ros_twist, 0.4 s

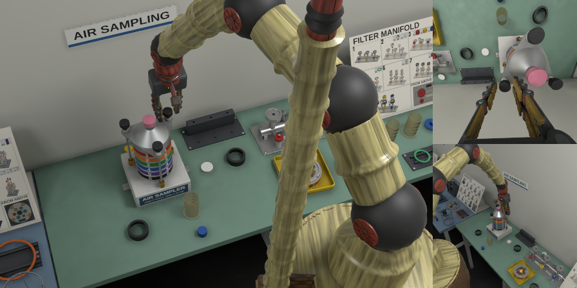R 601 432 260, 17 7 -98, -33 94 0, 39. Base. Camera -508 321 1500, 62 -1 -78, -2 -100 1

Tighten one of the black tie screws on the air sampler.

twist: {linear: {x: 0.006, y: 0.001, z: -0.001}, angular: {x: -0.10, y: 0.24, z: 0.29}}
gripper: {position: 0.039}
cmd_vel: {linear: {x: 0.000, y: 0.000}, angular: {z: 0.000}}
